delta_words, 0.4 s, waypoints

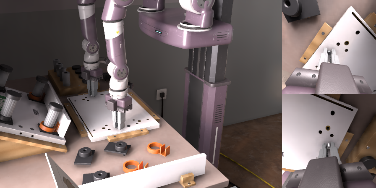R -218 635 1466, 0 100 1, -79 -1 61, 13. L -79 640 1165, 0 100 -1, -78 0 62, 13. Base. Camera 671, 0 40 92, 100 -1 0

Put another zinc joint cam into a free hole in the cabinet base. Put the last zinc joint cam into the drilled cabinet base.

R up 3 tipaway 0 close 13 L left 1 up 1 near 1 tipaway 0 open 11 B500500500
